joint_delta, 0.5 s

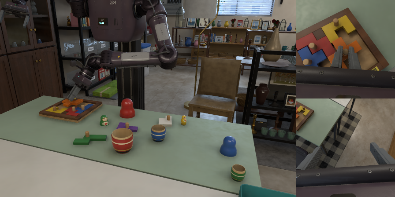R joints 76 141 -62 121 -56 39 -125, 302 -511 391, 64 22 -73, 54 -81 23, 110. L joints 32 30 -74 111 -19 -58 -112, 430 -58 61, 53 -36 -77, -56 -83 0, 12. Torso joints 770. Base. Camera 1236 663 446, -87 -34 -36, -37 93 0

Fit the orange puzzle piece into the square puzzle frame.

L503500492493510506496488 B500500500
